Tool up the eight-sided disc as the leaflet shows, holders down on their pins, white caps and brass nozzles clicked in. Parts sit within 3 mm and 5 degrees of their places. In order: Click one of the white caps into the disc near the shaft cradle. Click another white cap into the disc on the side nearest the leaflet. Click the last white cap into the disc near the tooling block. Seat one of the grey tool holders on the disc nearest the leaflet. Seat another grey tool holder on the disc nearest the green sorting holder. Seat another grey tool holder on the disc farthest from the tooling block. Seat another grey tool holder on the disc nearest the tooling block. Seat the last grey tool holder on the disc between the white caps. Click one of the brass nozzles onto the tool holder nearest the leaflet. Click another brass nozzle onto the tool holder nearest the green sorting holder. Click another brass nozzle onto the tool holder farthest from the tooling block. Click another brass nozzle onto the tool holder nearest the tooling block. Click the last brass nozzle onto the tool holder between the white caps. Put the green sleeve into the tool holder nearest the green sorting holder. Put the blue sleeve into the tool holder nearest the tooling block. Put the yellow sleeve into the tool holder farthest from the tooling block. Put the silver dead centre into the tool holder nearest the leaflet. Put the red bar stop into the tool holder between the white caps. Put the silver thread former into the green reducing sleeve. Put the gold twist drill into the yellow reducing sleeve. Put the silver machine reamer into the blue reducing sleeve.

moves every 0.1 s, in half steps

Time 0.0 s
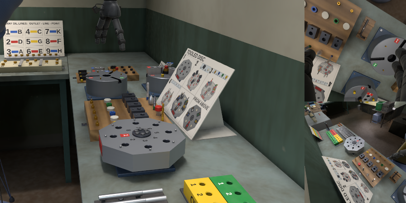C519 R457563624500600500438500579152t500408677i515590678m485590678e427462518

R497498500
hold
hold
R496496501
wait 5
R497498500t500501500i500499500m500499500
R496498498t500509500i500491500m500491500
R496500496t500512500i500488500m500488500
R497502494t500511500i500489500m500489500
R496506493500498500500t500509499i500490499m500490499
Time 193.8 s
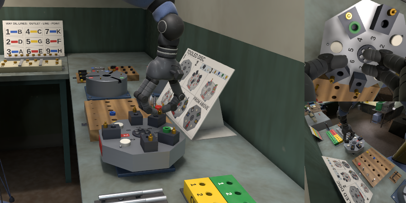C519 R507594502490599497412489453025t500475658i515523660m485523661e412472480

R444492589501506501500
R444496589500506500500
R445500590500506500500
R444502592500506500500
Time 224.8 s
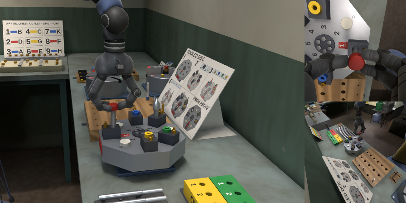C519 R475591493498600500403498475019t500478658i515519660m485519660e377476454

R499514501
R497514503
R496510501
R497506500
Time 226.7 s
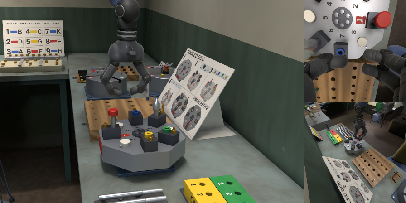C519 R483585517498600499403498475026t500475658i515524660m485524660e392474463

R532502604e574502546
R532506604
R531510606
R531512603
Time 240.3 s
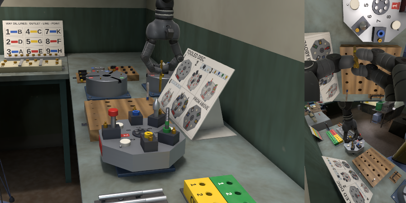C519 R510569531498600501402498481000t500488659i515510661m485504658e410466485

R481478392497506500500e461490476
R479486390499508501500e459482489
R478494389499508501500t500505497i500491495
R478502389497506500500
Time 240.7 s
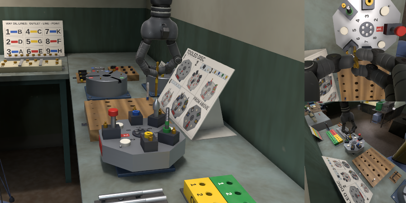C519 R506566508497600501401498486000t500488659i515510661m485504658e400464480

R481512389497506500500
R481522392497506500500
R482540405497506500500
R482554423497506500500
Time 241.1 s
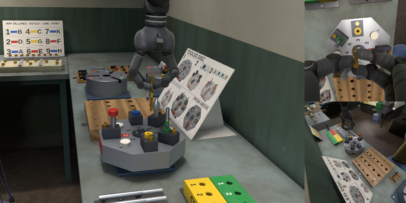C519 R502572485498600501400498490000t500488659i515510661m485504658e394467471

R490556457
R495546489
R497526503
R497506503
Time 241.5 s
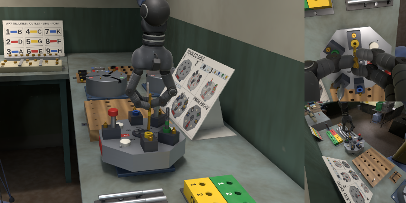C519 R502582479497600500400497492000t500488659i515510661m485504658e394472466

hold
hold
R496498496
R497498491
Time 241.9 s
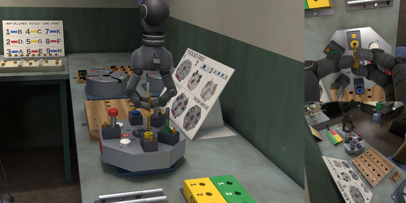C519 R501582479498600500400498492000t500488659i515510661m485504658e394472466

hold
R496496498
hold
R497496500
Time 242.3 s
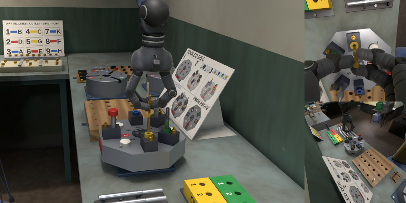C519 R501582478498600500400498492000t500488659i515510661m485504658e394472466

Rt500505498i500490494
R499500499
R497502497
R496504498
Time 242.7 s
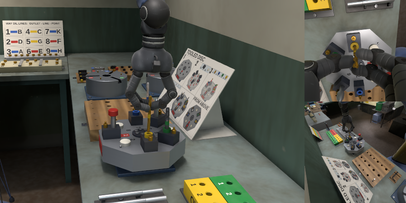C519 R502583478497600500400497492000t500488659i515510661m485504658e394473466

R497504500
R497506500
R497508503
R497512503
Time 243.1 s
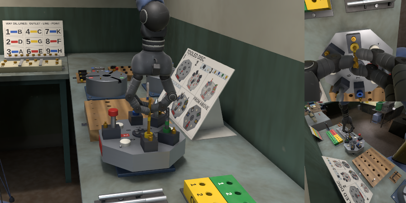C519 R502585478498600500400498492000t500488659i515510661m485504658e395474465

R497516503
R496518501
R496518501
R496518501
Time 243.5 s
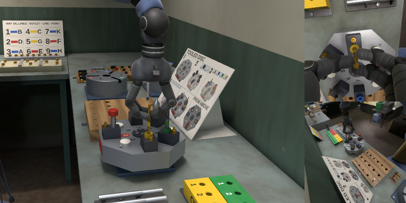C519 R501590478498600500400498492000t500488659i515510661m485504658e396476463

R497516503
R499512501
R497508500
hold
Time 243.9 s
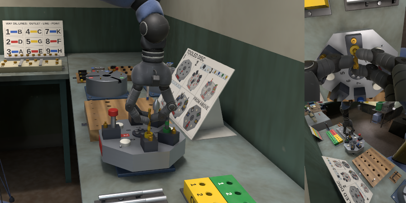C519 R501593478498600500400497492000t500488659i515510661m485504658e396477462

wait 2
Rt500502499i500495497
R497496500t500500501i500499500
Rt500498500i500502500m500502500
R497490500t500497500i500503500m500503500
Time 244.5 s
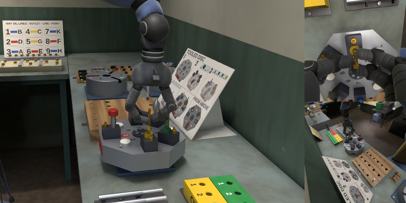C519 R501593478498600500400497492000t500487660i515510661m485504658e396477462

R497474500t500496499i500504499m500505500
R498456504t500492499i500508499m500511501
R498438521t500491500i500511500m500515502
R496432542500498500500t500493500i500509500
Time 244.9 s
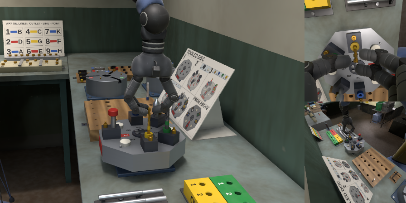C519 R502585480498600500400498492013t500480659i515517660m485514658e395473465

R495450573i500505500
R494474599500496500500m500504501
R495492609
R497496610501496501500
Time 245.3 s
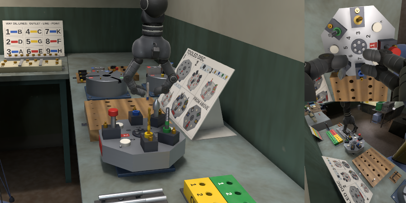C519 R501578499498600499401498490023t500476659i515522660m485521660e397469471

R495498612503496500500
R495498612503496500500
R494500610503496500500
R495502612503496500500
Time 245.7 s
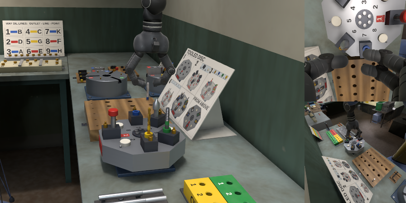C519 R501578522497600499401497487024t500476659i515522660m485522660e404468477

R495504612501496499500
R495506612501496499500
R494508610503496500500
R495508609503496500500
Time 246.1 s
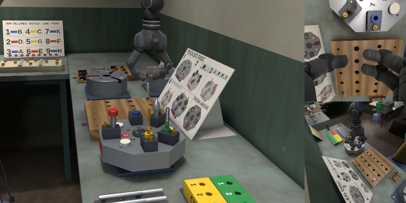C519 R500580546498600499401498484024t500476659i515522660m485522660e412468486

R495510609503496500500
R497512610503496500500
R497516610503496500500
R495518609e556520551
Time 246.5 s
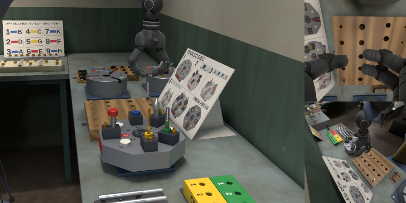C519 R500584570497600499402497480024t500476659i515522660m485522660e421467499

R497520607501496499500e564532544
R498522606e558526553
R495528606503496500500e552522561
R495532606503496500500e561538556
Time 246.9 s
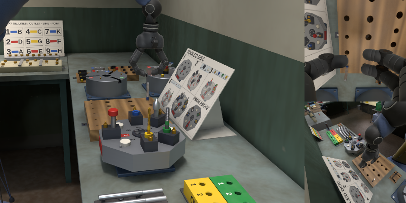C519 R499590593497600498403497478024t500476659i515522660m485522660e433470512

R497538602e561542556
R499548595503498500500e553534562
R496562586503496500500e548530565
R496572572e548540557
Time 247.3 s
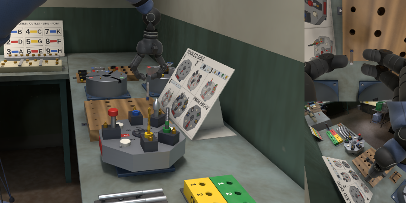C519 R499601614497600499403497475024t500476659i515522660m485522660e443476527

R497578544e553564524
R498576518e548570499
R499556501e533550491
R497532500e519528496
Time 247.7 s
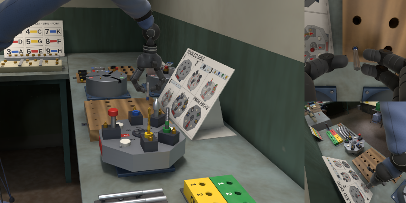C519 R499617620497600499403497475024t500476659i515522660m485522660e452487530

R496510501
hold
hold
hold
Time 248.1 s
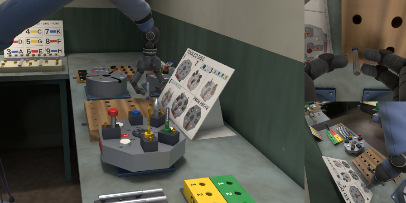C519 R499618620497600500403497475024t500476659i515522660m485522660e453488530

hold
Rt500506500i500495500m500496500
Rm500495500
Rt500506500i500495500m500495500
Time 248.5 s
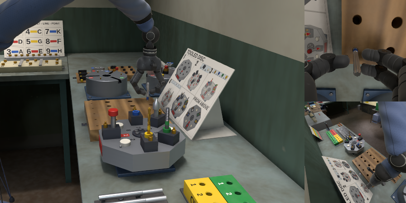C519 R499618620497600500403497475017t500480659i515519660m485519660e453488530

Rt500504500i500494500m500495500
Ri500495500m500495500
Rt500503500i500494500m500495500
Rt500503500i500494500m500495500
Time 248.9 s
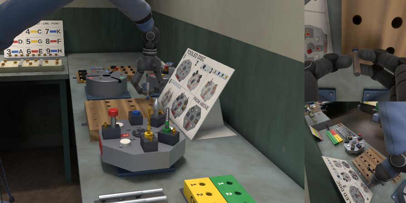C519 R499618620497600500403497475007t500484659i515513661m485514660e453488530

Rt500504500i500494500m500495500
Rt500501500i500499500m500495500
Rt500500499i500498499m500500499
Rt500502498i500497498m500499499
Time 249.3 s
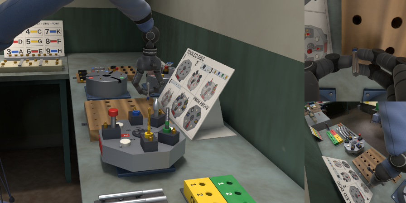C519 R499618620497600500403497475002t500486659i515511661m485509660e453488530

Rt500505497i500495497m500498498
R497494500t500506496i500494496
R497480500t500506497i500493497m500497499
R499462501
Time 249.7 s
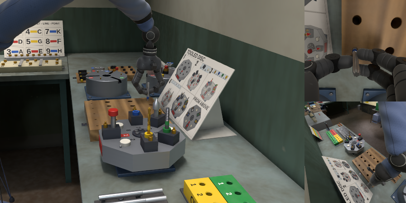C519 R499618620497600500403497475001t500486658i515511661m485507658e452488529

R497442503m500498499
R497430500t500506497i500492496
R496418490
R496408479
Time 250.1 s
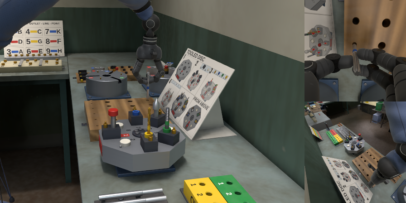C519 R499604619497600500403497475000t500487659i515511661m485506658e447481528

R494410453e467474459
R489422428e466482438
R489440406e465490425
R487450399e464496424
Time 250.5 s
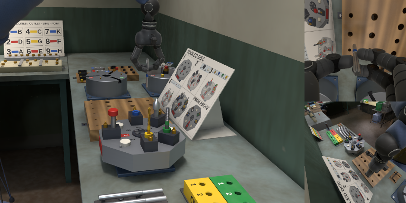C519 R497587605498600500403498475000t500487659i515511661m485505657e439476514

R487462396497498500500e464504421
R486468395
R486474392
R485480391
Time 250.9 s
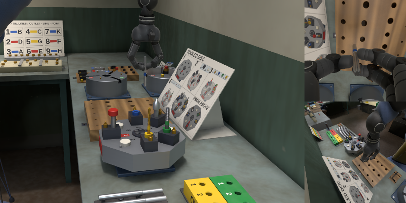C519 R495580582498600500403498474000t500487659i515511661m485505657e430478495

R488484394
R487488396e454498445
R487492396i500491495m500499500e432464465
R485492393e419442481
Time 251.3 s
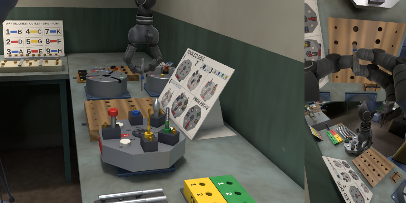C519 R493578559497600500403498474000t500487659i515511661m485505657e418477481

R485492391e420448482
R486496389e430460481
R489504389e444484470
R489506395e459502462
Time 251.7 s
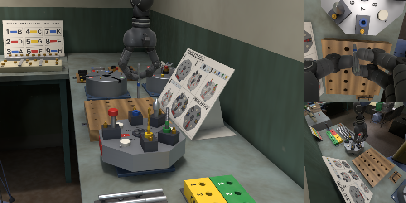C519 R491578536498600500403498474000t500487659i515511661m485505657e402468475

R490514419e474514467
R492518450
R495514480
hold
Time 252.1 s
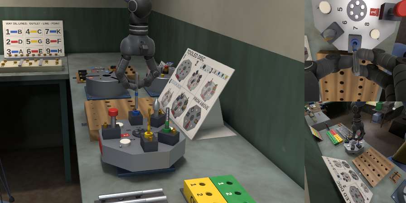C519 R490582523498600500403498475000t500487659i515511661m485505657e397471470

hold
R496496501
hold
R496500498
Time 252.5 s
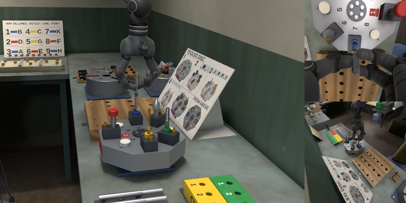C519 R490582523498600499403498475000t500487659i515511661m485505657e398471470

R496502496
R496504496
R497504500
R497506500
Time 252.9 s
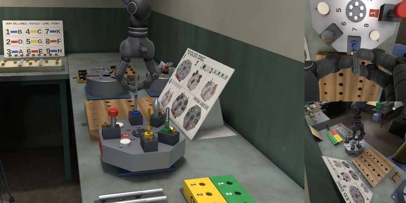C519 R490584522498600499403498475000t500487659i515511661m485505657e398471469

R497508500
R497512500
R497516503
R497518503t500505498i500490494
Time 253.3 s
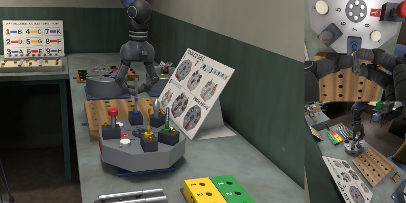C519 R490587522498600499403497475000t500487659i515511661m485505657e399473468

R499516501
R497516500
R496516501
R496512501
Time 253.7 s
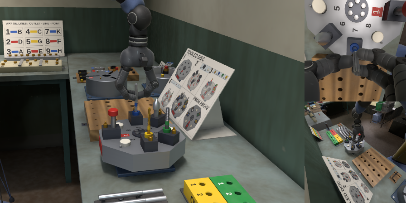C519 R490591522498600499403497475000t500487659i515511661m485505657e401475467

R497508503
hold
R497498500
hold
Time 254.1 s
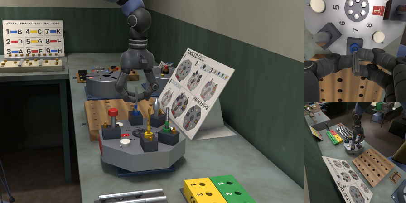C519 R490593523498600499403497475000t500487659i515511661m485505657e401476467

hold
R497496500t500504498i500491495
Rt500502499i500496498
R497494500t500499500i500501500
R497490500t500498500i500502500m500502500
